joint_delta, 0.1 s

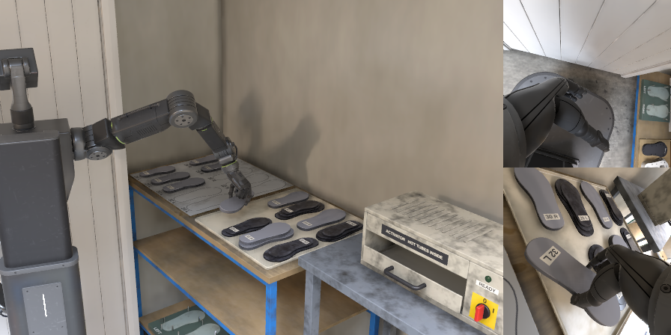R joints 41 126 -95 96 89 -51 113, 66 -696 902, 14 15 -98, -70 -69 -21, 35, tips 12 7 105, 13 69 105, 6 38 53, -8 35 47, -18 35 43. L joints -22 3 -25 55 63 -13 30, 154 11 471, -3 -88 -48, -53 -39 75, 81, tips 13 10 103, 18 -89 104, 3 -90 105, -10 -90 102, -24 -88 86. Torso joints 714. Base. Camera -1863 -92 1804, 88 -30 -36, -32 -95 0

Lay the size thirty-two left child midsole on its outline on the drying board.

R550526482508532566253485t501514499i501486499m500500500r500499501l500500500 L500500500500499500500500t500500500r500500500l500500500 B500500500
